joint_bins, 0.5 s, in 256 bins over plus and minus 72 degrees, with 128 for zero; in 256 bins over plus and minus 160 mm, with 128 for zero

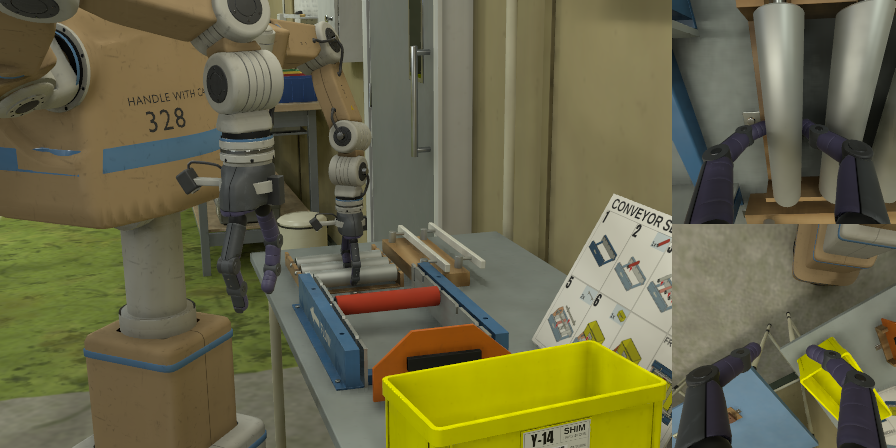R joints 123 36 -125 107 -68 20 62, 387 -292 295, 0 0 -100, -8 100 0, 50, tips 0 -34 146, 0 33 146. L joints 75 95 -141 103 -23 -10 39, 89 556 26, 0 0 -100, -63 77 0, 30, tips 0 24 145, 0 -23 146. Torso joints 622. Base. Camera 915 -1106 613, -45 86 -24, 89 45 -3

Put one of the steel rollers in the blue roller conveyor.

128 128 128 127 128 128 128 102 128 128 128 128 128 128 120 141 180 161 79 119 150 30 128 133 131 128 122 133 128 128 128 128
